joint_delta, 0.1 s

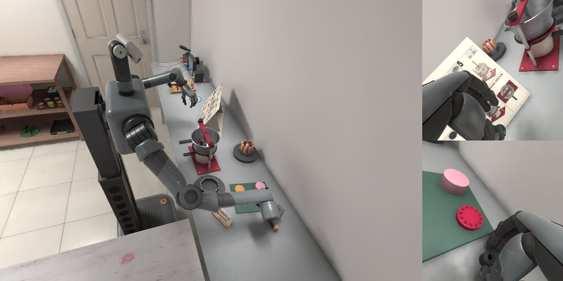R joints 25 53 -19 61 78 -50 -34, 622 -501 26, 0 0 -100, 94 35 0, 33, tips 17 22 123, 26 71 124, 6 72 125, -15 71 121. L joints -18 54 19 133 78 -77 -23, 420 341 192, 0 0 -100, -71 70 0, 32, tips 17 -22 123, 26 -71 124, 6 -71 124, -15 -72 121. Torso joints 758. Base. Camera 86 -861 1023, 30 67 -68, 94 -34 8

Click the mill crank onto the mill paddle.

R503491498484501507488501t500500500i500500500m500500500r500500500 L500500500500500500500499t500500500i500501500m500500500r500500500 B500500500
